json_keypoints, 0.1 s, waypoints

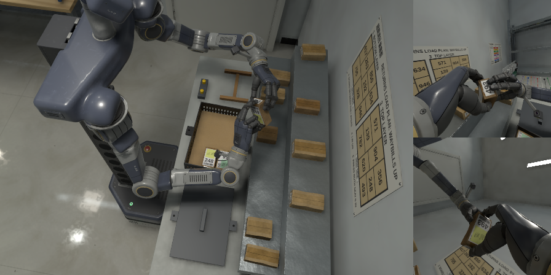R 521 -15 351, 60 80 1, -45 32 83, 91, tips 15 -6 124, 24 101 125, 6 100 126, -10 40 61, -21 40 55. L 524 13 373, -3 -76 -65, -66 50 -56, 50, tips 15 -14 125, 24 -80 126, 7 -79 125, -10 -42 56, -22 -42 51. Base. Camera 448 -649 1312, -8 47 -88, 98 18 0
{"right": {"points": [449.5, -111.7, 349.5, 546.0, -33.1, 305.0, 496.0, 2.4, 397.5], "thumb": [14.9, -5.7, 124.4], "index": [23.6, 100.5, 125.4], "middle": [6.5, 100.1, 125.7], "ring": [-9.5, 40.4, 60.8], "little": [-20.5, 39.8, 54.7]}, "left": {"points": [527.6, 104.3, 450.6, 501.5, 30.6, 353.1, 547.4, -4.6, 392.7], "thumb": [15.1, -14.3, 124.5], "index": [23.8, -79.5, 125.6], "middle": [7.1, -79.5, 125.2], "ring": [-10.2, -42.4, 56.1], "little": [-21.8, -41.7, 51.3]}, "base": [0.0, 0.0, 0.000]}

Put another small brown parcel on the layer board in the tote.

{"right": {"points": [449.3, -111.6, 349.8, 542.6, -30.6, 311.3, 499.1, 0.2, 391.7], "thumb": [14.9, 6.8, 126.8], "index": [23.4, 93.9, 126.9], "middle": [6.5, 94.2, 125.7], "ring": [-10.4, 42.0, 55.8], "little": [-21.0, 40.8, 51.6]}, "left": {"points": [527.8, 104.3, 450.3, 492.3, 38.1, 344.3, 557.3, -12.0, 400.6], "thumb": [15.2, 3.7, 124.7], "index": [23.7, -96.9, 126.1], "middle": [7.1, -96.5, 125.5], "ring": [-10.2, -39.3, 59.1], "little": [-21.8, -39.7, 55.3]}, "base": [0.4, 0.5, 0.000]}
